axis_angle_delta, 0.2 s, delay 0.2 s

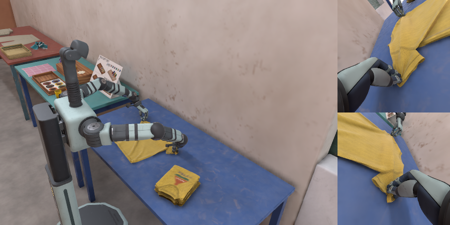R 581 -170 17, -7 10 -99, 48 88 6, 0, tips 14 39 105, 19 47 107, 4 41 105, -10 39 102. L 600 277 16, -7 -10 -99, -55 83 -5, 0, tips 14 -33 106, 18 -43 106, 3 -39 104, -11 -38 102. Base. Camera -253 -1327 1151, 48 71 -51, 83 -55 2

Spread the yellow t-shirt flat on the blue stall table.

right position: 0.0 0.0 0.0; rotation: -0.76 -0.01 0.65 0.1; gripper: 2.6; thumb: -0.2 -2.0 -0.1; index: -0.2 1.2 -0.2; middle: -0.1 1.9 0.0; ring: 0.0 1.8 0.0
left position: 0.0 0.0 0.0; thumb: 0.6 -4.3 -2.9; index: -0.4 2.6 -1.5; middle: 0.2 1.0 -0.7; ring: 0.0 -0.1 0.0
base: 0.0 0.0 0.0
